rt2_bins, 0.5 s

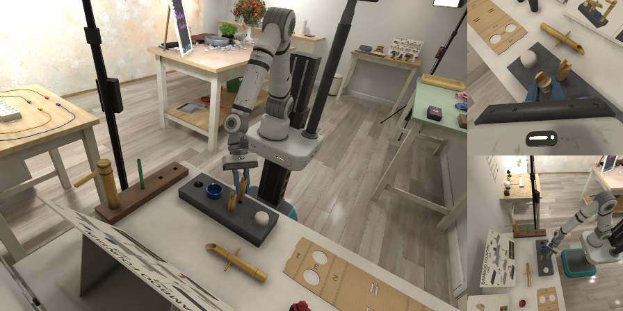R 573 152 98, 43 53 -73, 77 -63 0, 20. Base. Camera 1109 433 647, -70 -44 -56, -58 81 10

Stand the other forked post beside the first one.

0 129 126 119 129 129 124 231 128 128 128
